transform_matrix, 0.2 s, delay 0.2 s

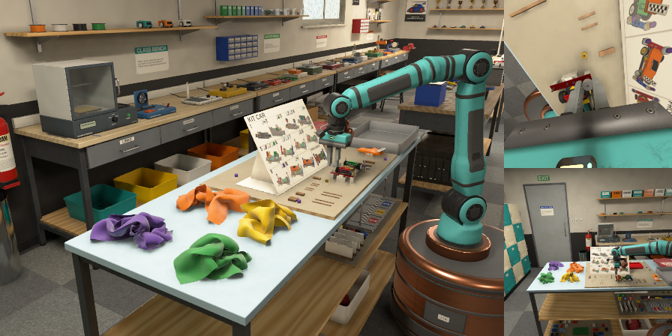R 671 52 77, 0 0 -100, 71 -70 0, 18. Base. Camera 1181 1577 618, -12 -93 -33, -99 13 0
matrix: 0.700 0.714 0.001 0.671 0.714 -0.700 0.001 0.052 0.002 0.000 -1.000 0.077; gripper: 0.018
base: 0.000 0.000 0.000

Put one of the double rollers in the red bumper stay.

matrix: 0.700 0.714 0.001 0.670 0.714 -0.700 0.001 0.052 0.001 0.000 -1.000 0.068; gripper: 0.000
